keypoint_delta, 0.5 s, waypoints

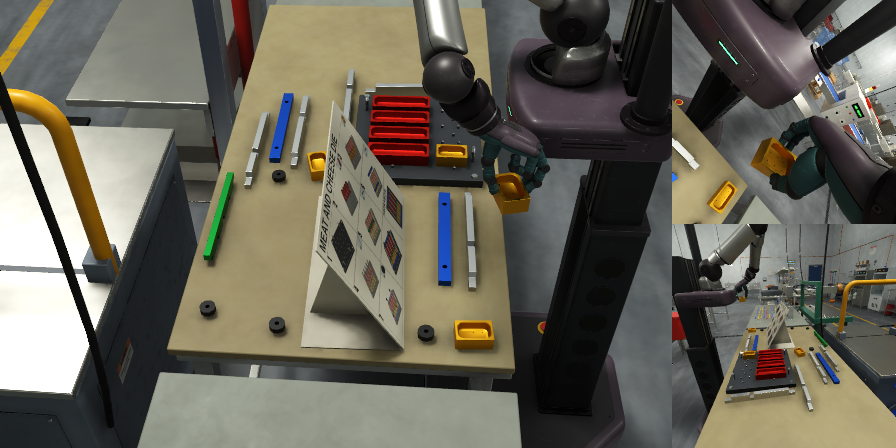R 263 888 998, 3 98 -21, 99 0 14, 40, tips 14 19 124, 24 74 125, 6 74 125, -10 43 55, -22 41 51. Base. Camera 2058, -2 70 72, 100 3 0

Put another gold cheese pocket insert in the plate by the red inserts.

R494500500516501502487500498t502528492i499486497m500487496r500499500l500500500 B504500500
